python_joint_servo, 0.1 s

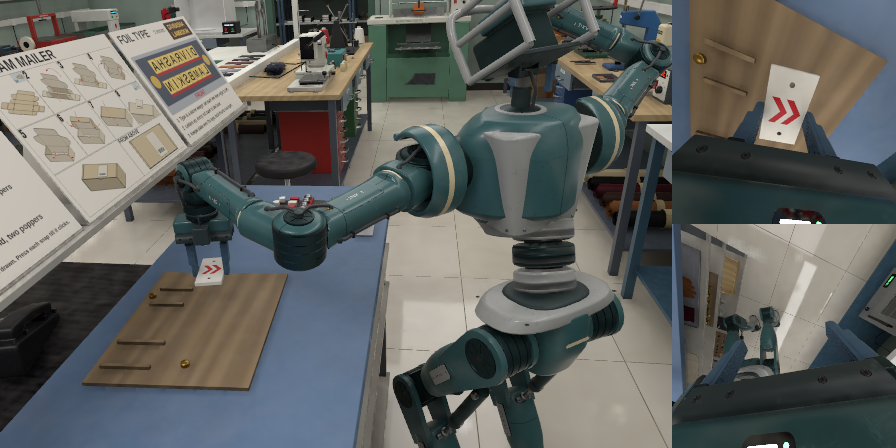R joints 149 66 -108 112 -53 115 -130, 312 -310 321, 0 0 -100, 0 -100 0, 110. L joints 102 113 -93 98 86 -99 -38, 229 620 86, -1 0 -100, -39 -92 0, 53. Torso joints 319. Base. Camera -787 800 646, 82 -38 -43, -44 -90 -5
right.servo_j([2.603, 1.157, -1.882, 1.952, -0.932, 2.003, -2.267])
right.gripper.move(0.110)
left.servo_j([1.777, 1.970, -1.624, 1.709, 1.502, -1.731, -0.667])
left.gripper.move(0.053)
torso.move(0.319)
base.move(0.000, 0.000, 0.000)

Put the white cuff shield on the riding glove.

right.servo_j([2.605, 1.154, -1.881, 1.946, -0.929, 2.006, -2.268])
left.servo_j([1.788, 1.918, -1.645, 1.868, 1.536, -1.731, -0.802])
left.gripper.move(0.042)
torso.move(0.317)
